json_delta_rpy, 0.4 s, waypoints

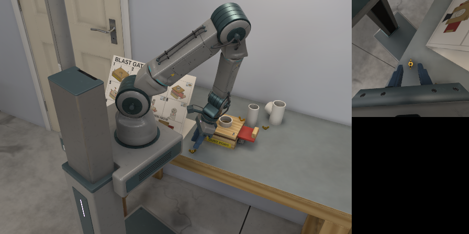R 289 -97 57, -27 24 -93, 65 76 1, 34. Base. Camera -551 -699 944, 61 52 -59, 66 -75 2

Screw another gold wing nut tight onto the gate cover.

{"arm": {"position": {"x": -7.7, "y": 6.0, "z": -42.4}, "rotation": {"roll": -0.7, "pitch": 0.0, "yaw": 6.9}}}
